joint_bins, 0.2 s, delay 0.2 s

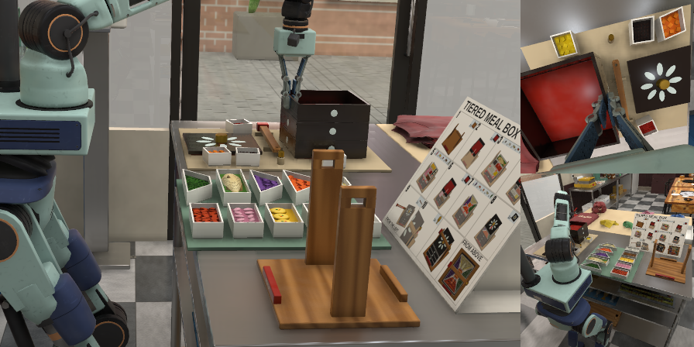R joints -31 65 18 42 -16 75 -51, 577 412 139, 0 1 -100, -100 -6 0, 5. Torso joints 378. Base. Camera 201 -1730 578, 14 95 -28, 99 -13 5

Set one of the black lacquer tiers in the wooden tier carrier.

139 101 129 172 130 111 131 0 128 128 128 128
